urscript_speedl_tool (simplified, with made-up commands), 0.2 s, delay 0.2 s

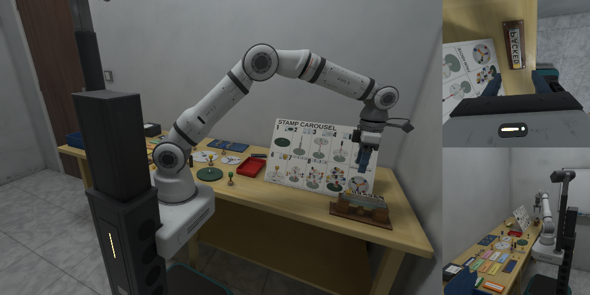R 470 319 662, 0 100 1, -44 0 -90, 66. Base. Camera 518, 0 37 93, 100 -1 0

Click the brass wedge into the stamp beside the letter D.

speedl(in_tool([0.011, 0.000, -0.054, 0.00, 0.00, 0.00]), a=5)
rq_move(0)
set_base([0.000, 0.000, 0.00])
